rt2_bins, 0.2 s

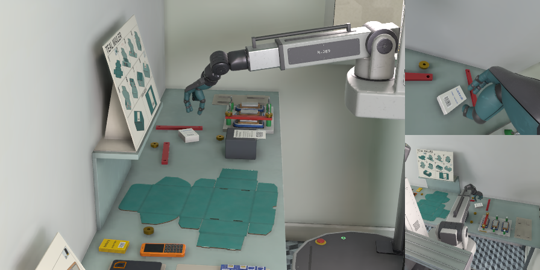R 701 86 117, -1 -1 -100, 86 -50 0, 34, tips 15 23 122, 24 72 123, 7 72 123, -9 32 78, -19 32 70. Base. Camera 229 2392 941, 17 -91 -37, -98 -19 0

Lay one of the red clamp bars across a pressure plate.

0 142 162 128 128 128 164 162 128 128 128 128 128 128 128 128 128 128 128 128 128 128 128 128 128 128
